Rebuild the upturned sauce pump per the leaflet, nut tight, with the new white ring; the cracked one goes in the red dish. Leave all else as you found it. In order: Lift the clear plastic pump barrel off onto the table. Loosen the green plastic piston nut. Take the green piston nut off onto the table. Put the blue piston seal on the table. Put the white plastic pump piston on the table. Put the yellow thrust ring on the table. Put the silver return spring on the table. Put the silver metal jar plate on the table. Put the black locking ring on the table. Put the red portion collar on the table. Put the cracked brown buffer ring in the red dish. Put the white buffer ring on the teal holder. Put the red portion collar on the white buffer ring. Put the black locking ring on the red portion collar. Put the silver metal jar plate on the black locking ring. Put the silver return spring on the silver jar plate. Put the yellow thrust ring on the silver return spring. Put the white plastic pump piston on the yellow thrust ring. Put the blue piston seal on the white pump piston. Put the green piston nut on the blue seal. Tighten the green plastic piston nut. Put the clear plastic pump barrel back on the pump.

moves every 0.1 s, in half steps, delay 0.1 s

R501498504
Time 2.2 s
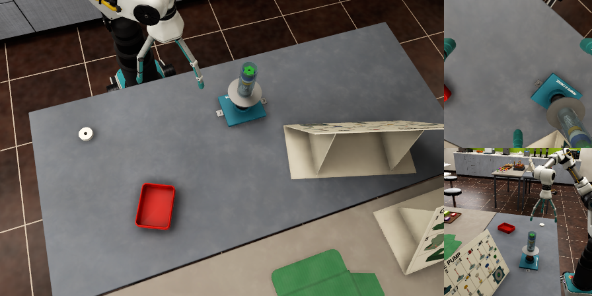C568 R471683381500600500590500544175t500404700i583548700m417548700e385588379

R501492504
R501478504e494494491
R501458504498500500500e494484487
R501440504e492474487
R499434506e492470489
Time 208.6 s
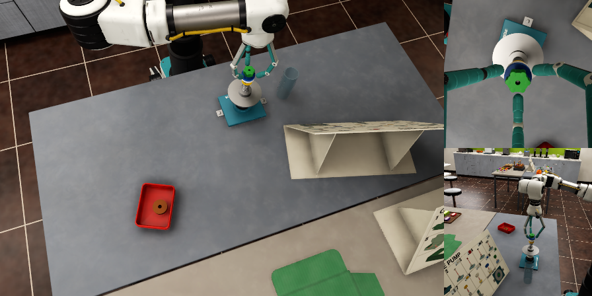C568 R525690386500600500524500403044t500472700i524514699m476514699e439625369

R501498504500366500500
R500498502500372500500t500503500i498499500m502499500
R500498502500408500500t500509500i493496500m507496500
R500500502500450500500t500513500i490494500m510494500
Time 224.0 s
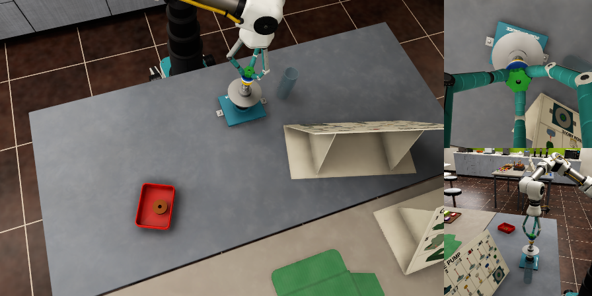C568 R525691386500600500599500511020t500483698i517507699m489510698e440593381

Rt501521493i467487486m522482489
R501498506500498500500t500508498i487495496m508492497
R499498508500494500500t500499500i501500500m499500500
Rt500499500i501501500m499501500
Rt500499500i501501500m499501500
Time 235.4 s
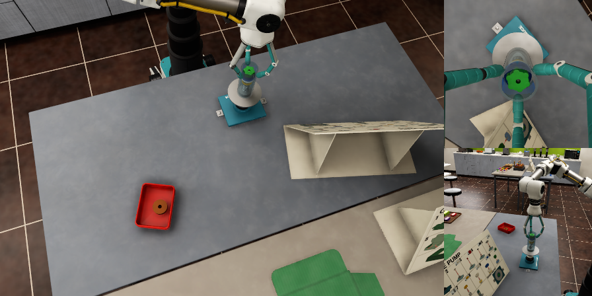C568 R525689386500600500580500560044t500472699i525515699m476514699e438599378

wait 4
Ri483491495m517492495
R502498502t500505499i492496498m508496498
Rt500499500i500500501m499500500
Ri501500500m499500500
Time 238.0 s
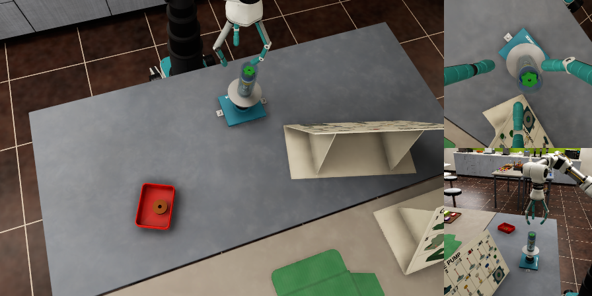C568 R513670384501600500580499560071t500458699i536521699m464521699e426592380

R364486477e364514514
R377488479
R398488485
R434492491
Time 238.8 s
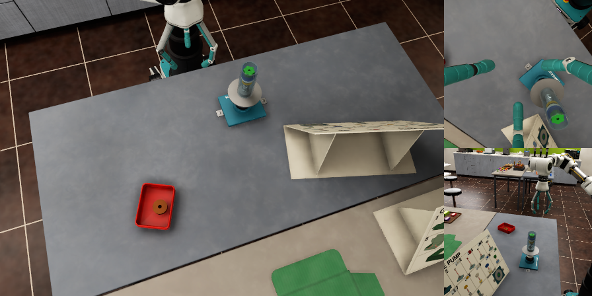C568 R483667378500600501580499560071t500458699i536521699m464521699e395596384

hold
hold
hold
hold
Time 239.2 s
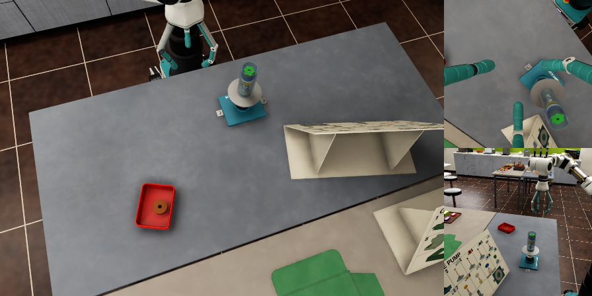C568 R484667378500600501580500560071t500458699i536521699m464521699e395595384

hold
hold
hold
hold
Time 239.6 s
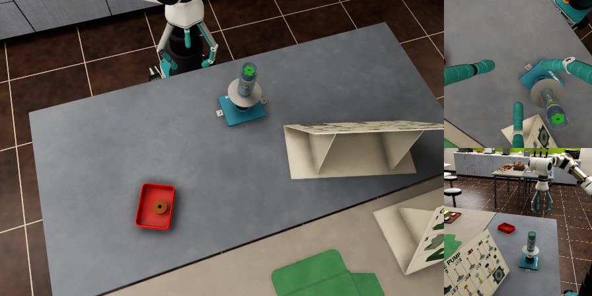C568 R484667378500600500580500560071t500458699i536521699m464521699e395595384

done
